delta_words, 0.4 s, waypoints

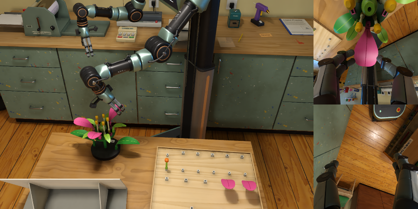R -417 868 1624, 0 100 0, 44 0 -90, 126, tips 0 -75 146, 12 74 147, -12 74 147. L -187 885 1088, 33 90 28, -67 2 74, 51, tips 0 34 146, 12 -34 147, -12 -33 147. Base. Camera 1111, 0 62 78, 100 0 0

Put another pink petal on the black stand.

R right 0 tipaway 0 L right 1 down 3 close 15t500494499i500506499m500504500 B500500500
